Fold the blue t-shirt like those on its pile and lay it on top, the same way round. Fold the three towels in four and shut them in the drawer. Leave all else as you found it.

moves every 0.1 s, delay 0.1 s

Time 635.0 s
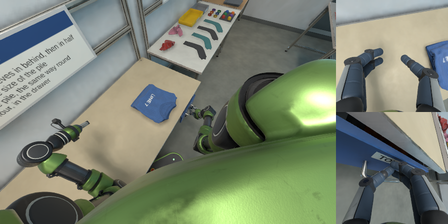C563 R554737379460555574527430566000t500496645i512505646m488505647e550654280 L381647301466579551579494562039t500529646i512473646m488473647e443655223 E474563

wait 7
R497499500
R496499501
R495499501
R495500502
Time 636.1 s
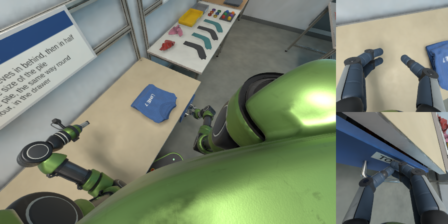C563 R554737380460555574527430566000t500496645i512505646m488505647e550654280 L381647301466579551579494562039t500529646i512473646m488473647e443655223 E474563

R494500502
R494500502
R494500502
R494500502
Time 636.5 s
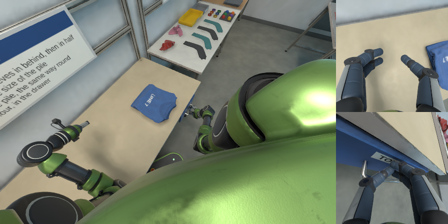C563 R553737380460555574527430566000t500496645i512504646m488505647e550654281 L381647301466579551579494562039t500529646i512473646m488473647e443655223 E474563

R494500502
R494500502
R494500502
R494499502
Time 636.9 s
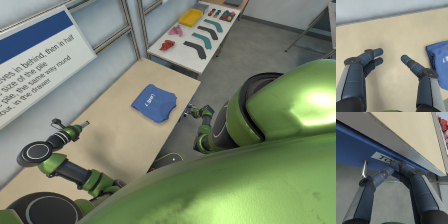C563 R551737381460555574527430566000t500496645i512504646m488505647e550654281 L381647301466579551579494562039t500529646i512473646m488473647e443655223 E474563

R494499502
R494499502
R493500502
R493500502
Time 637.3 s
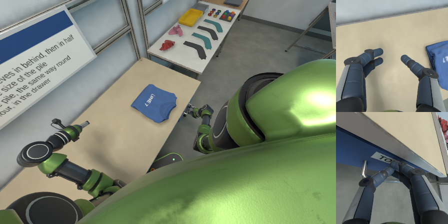C563 R550737382460555574527430567000t500496645i512504646m488505647e549654281 L381647301466579551579494562039t500529646i512473646m488473647e443655223 E474563

R494500502
R494499502
R493500502
R492500502
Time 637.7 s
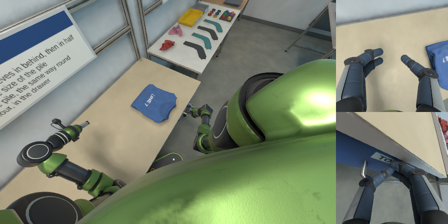C563 R549737383460555574527430566000t500496645i512504646m488505647e549654281 L380646301466579551579494562039t500529646i512473646m488473647e443655223 E474563

R499499499500500500500
R499500498m500498499
hold
hold
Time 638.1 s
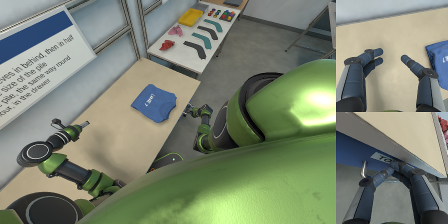C563 R549737382461555574527430566000t500496645i512504646m488505646e549654281 L380646301466579551579494562039t500529646i512473646m488473647e442655223 E474563

hold
hold
hold
hold
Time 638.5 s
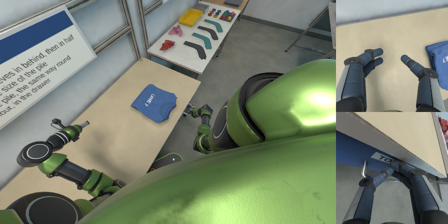C563 R549737382461555574527430566000t500496645i512504646m488505646e549654281 L380647301466579551579494562039t500529646i512473646m488473647e443655223 E474563

hold
Rt500501499
Lt500502500i500498500m500498500
R499499498500499501500t500495501i500506502m500504501 Lt500510500i500490500m500490500
R501499496t500476503i500524503m500522503 Lt500518500i500482500m500482500
R505498494t500463502i500535502m500538501 Lt500517500i500482500m500482500
R509496493t500462499i500539500
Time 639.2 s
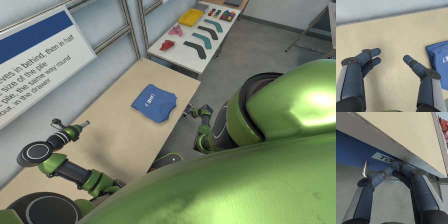C563 R549737382460555573528431567003t500489646i512508647m488510648e549654281 L381647301466579551579494562056t500537646i512464647m488465647e443655223 E474563

R514495490501499500500i500535497m500525498 Lt500505500
R518492489i500530496m500513498
R521491486i500517497
R522490484t500496500i500501500
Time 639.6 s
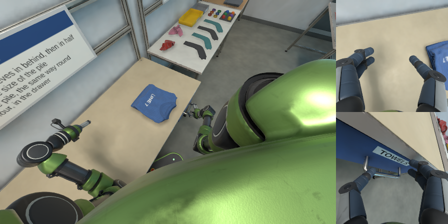C563 R553735379459554574527430566076t500454646i512549646m488545647e550654279 L381647301466579551579494562078t500548646i512453646m488453647e443655223 E474563

R522487484500500499500t500499500i500494501
R521484484500501498500i500493502
R519482485500501497500
R518480486500502497500
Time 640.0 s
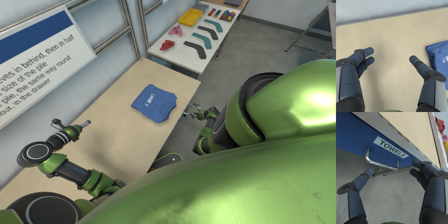C563 R560732374460554574527430566080t500451645i512550646m488548647e549655276 L381647301466579551579494562078t500548646i512453646m488453647e443655223 E474563

R516479487500502497500
R516477487
R515477487501501497500
R514476488501501497500
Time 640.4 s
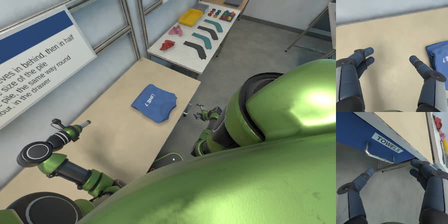C563 R566725370463556574525429566079t500451645i512548647m488548647e547655271 L381647301466579551579494562078t500548646i512453646m488453647e443655223 E474563

R513476488501501497500
R513475488500502497500
R512475488
R511475487501502497500
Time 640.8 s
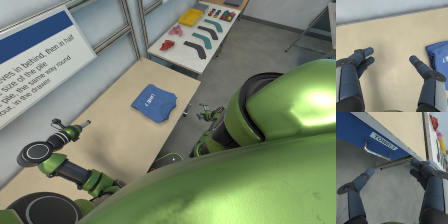C563 R571717366466557575524428565079t500451645i512548647m488548647e544655268 L381647301466579551579494562078t500548646i512453646m488453647e443655223 E474563

R510475486
R509474486501501497500
R508475486501501498500
R507476486501501498500
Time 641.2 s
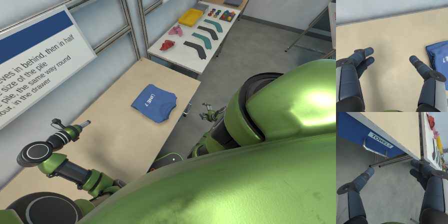C563 R574709362469557576523427564079t500451645i512548647m488548647e541655265 L381647301466579551579494562078t500548646i512453646m488453647e443655223 E474563

R506478487501501498500
R504480489501501498500
R503484491
R502488494501501499500
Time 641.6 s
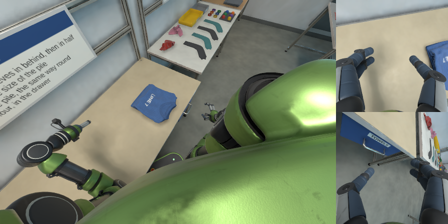C563 R576702358471557577522426563079t500451645i512548647m488548647e539654262 L381647301466579551579494562078t500548646i512453646m488453647e443655223 E474563

R501493496
hold
hold
hold
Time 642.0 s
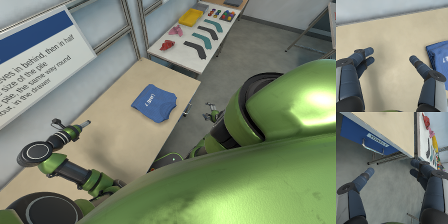C563 R577699357472557577521425563079t500451645i512548647m488548647e538654261 L381647301466579551579494562078t500548646i512453646m488453647e443655223 E474563

hold
hold
R501500499
R502500499
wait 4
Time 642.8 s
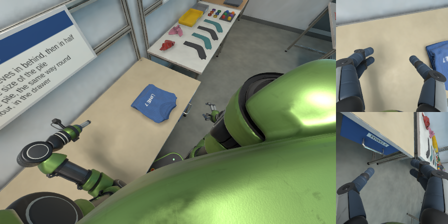C563 R577699357472557578521425563079t500451645i512548647m488548647e538654261 L381647301466579551579494562078t500548646i512453646m488453647e443655223 E474563

hold
hold
hold
hold
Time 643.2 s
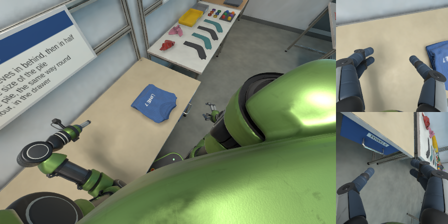C563 R577699357472557577522425563079t500451645i512548647m488548647e538654261 L381647301466579551579494562078t500548646i512453646m488453647e443655223 E474563

hold
hold
hold
hold
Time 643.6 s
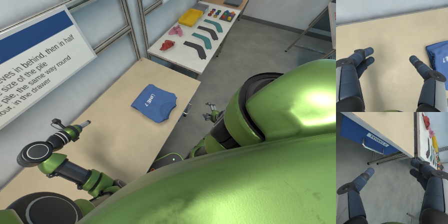C563 R577699357472557577522425563079t500451645i512548647m488548647e538654261 L381647301466579551579494562078t500548646i512453646m488453647e443655223 E474563

done
